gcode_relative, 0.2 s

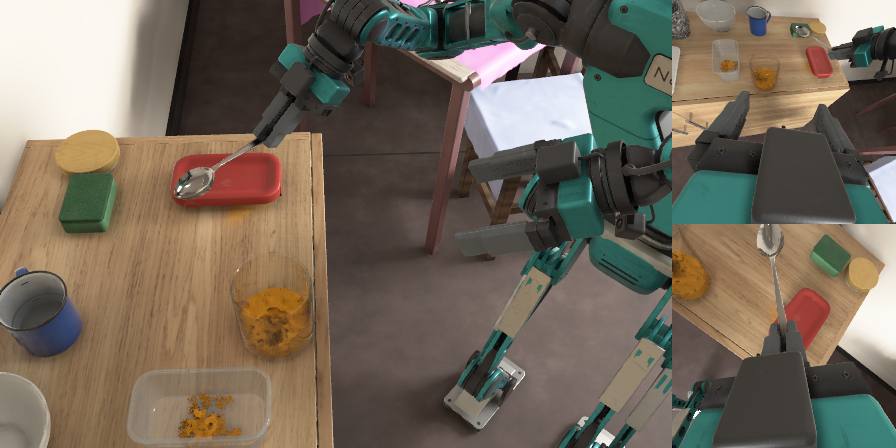R 348 -464 128, 67 -22 -71, -1 -96 29, 12. L 356 -123 250, 40 -75 -53, -88 -47 0, 93. Camera 785 71 777, -46 -43 -78, -68 73 0

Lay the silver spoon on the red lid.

T1 G91 G1 X-16.8 Y-7.0 Z-9.1 A5.1 B-1.3 C-5.7 S0.0
